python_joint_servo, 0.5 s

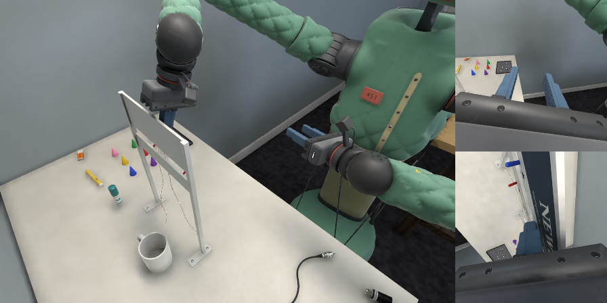R joints -44 129 54 107 99 -78 -35, 783 -336 393, 30 -12 -95, 95 -10 31, 0. L joints 92 41 -93 127 -16 24 -87, 513 -126 339, -33 -93 -14, -92 35 -17, 45. Torso joints 629. Camera 1029 76 751, -55 -49 -68, -65 76 -1
right.servo_j([-0.761, 2.253, 0.935, 1.870, 1.721, -1.355, -0.603])
right.gripper.move(0.000)
left.servo_j([1.606, 0.707, -1.619, 2.219, -0.273, 0.412, -1.510])
left.gripper.move(0.045)
torso.move(0.629)

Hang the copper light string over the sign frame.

right.servo_j([-0.762, 2.252, 0.935, 1.868, 1.723, -1.355, -0.606])
right.gripper.move(0.008)
left.servo_j([1.606, 0.707, -1.619, 2.218, -0.273, 0.413, -1.511])
